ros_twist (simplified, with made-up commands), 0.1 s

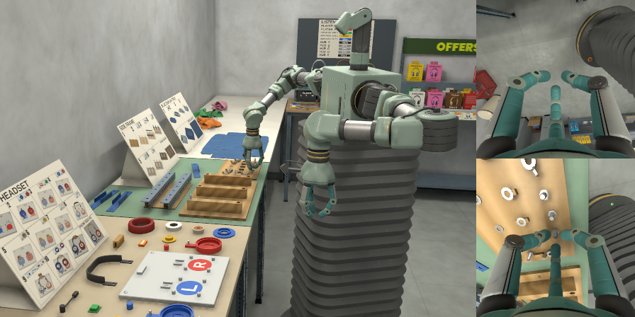R 276 -500 32, 0 0 -100, -46 89 0, 20, tips 0 -18 146, 16 9 146, -15 9 146. L 315 410 188, 0 0 -100, 0 -100 0, 21, tips 0 19 146, 16 -9 147, -16 -9 147. Base. Camera 769 1544 702, -20 -94 -29, -98 20 1

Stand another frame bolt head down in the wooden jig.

right_twist: {linear: {x: -0.005, y: 0.001, z: -0.014}, angular: {x: 0.00, y: 0.00, z: 0.00}}
right_gripper: {position: 0.011}
right_thumb: {thumb_x: 0.000, thumb_y: 0.010, thumb_z: 0.000}
right_index: {index_x: -0.010, index_y: 0.000, index_z: 0.000}
right_middle: {middle_x: 0.010, middle_y: 0.000, middle_z: 0.000}
left_twist: {linear: {x: 0.003, y: -0.001, z: -0.001}, angular: {x: 0.00, y: 0.00, z: 0.00}}
left_gripper: {position: 0.021}
left_thumb: {thumb_x: 0.000, thumb_y: 0.000, thumb_z: 0.000}
left_index: {index_x: 0.000, index_y: 0.000, index_z: 0.000}
left_middle: {middle_x: 0.000, middle_y: 0.000, middle_z: 0.000}
cmd_vel: {linear: {x: 0.000, y: 0.000}, angular: {z: 0.00}}
